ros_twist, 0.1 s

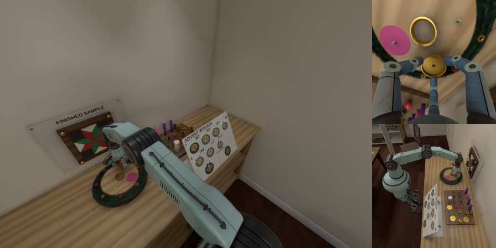R 684 34 79, 1 0 -100, 100 -4 1, 48, tips 0 -33 146, 27 15 146, -28 15 146. Base. Camera 30 148 782, 56 -57 -60, -71 -70 0

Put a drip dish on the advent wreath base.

twist: {linear: {x: 0.000, y: 0.000, z: -0.023}, angular: {x: 0.00, y: 0.00, z: 0.00}}
gripper: {position: 0.033}
thumb: {thumb_x: 0.000, thumb_y: 0.000, thumb_z: 0.000}
index: {index_x: 0.000, index_y: 0.000, index_z: 0.000}
middle: {middle_x: 0.000, middle_y: 0.000, middle_z: 0.000}
cmd_vel: {linear: {x: 0.000, y: 0.000}, angular: {z: 0.00}}
